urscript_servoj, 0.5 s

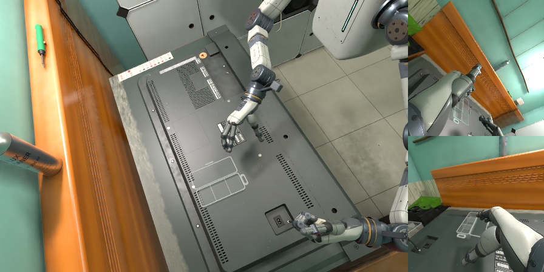R joints 40 6 -68 89 -3 -43 97, 484 190 178, 18 73 -66, 97 -3 23, 96, tips 15 -12 123, 21 106 124, 4 106 125, -13 107 122, -28 104 102. L joints 6 54 18 57 140 -70 3, 459 425 305, 33 -94 8, -94 -33 4, 0, tips 65 -95 79, 23 -51 74, 5 -50 75, -12 -49 76, -30 -51 77. Torso joints 547. Camera 620 459 917, -3 -43 -90, -92 37 -15
servoj([0.7057, 0.1058, -1.1792, 1.5481, -0.0485, -0.7585, 1.6991]) # right
rq_move(0) # right
set_thumb([0.015, -0.012, 0.123]) # right
set_index([0.021, 0.106, 0.124]) # right
set_middle([0.004, 0.106, 0.125]) # right
set_ring([-0.013, 0.107, 0.122]) # right
set_little([-0.028, 0.104, 0.102]) # right
servoj([0.1117, 0.9427, 0.3181, 0.9970, 2.4358, -1.2241, 0.0515]) # left
rq_move(255) # left
set_thumb([0.065, -0.095, 0.079]) # left
set_index([0.023, -0.051, 0.074]) # left
set_middle([0.005, -0.050, 0.075]) # left
set_ring([-0.012, -0.049, 0.076]) # left
set_little([-0.030, -0.051, 0.077]) # left
set_torso([0.547])

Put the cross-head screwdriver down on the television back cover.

servoj([0.7071, 0.1039, -1.1794, 1.5444, -0.0472, -0.7577, 1.6986]) # right
servoj([-0.1061, 0.8764, 0.4505, 1.2732, 2.3920, -0.9154, 0.1119]) # left
set_thumb([0.064, -0.097, 0.080]) # left
set_index([0.023, -0.050, 0.071]) # left
set_middle([0.005, -0.049, 0.072]) # left
set_ring([-0.012, -0.048, 0.073]) # left
set_little([-0.029, -0.050, 0.075]) # left
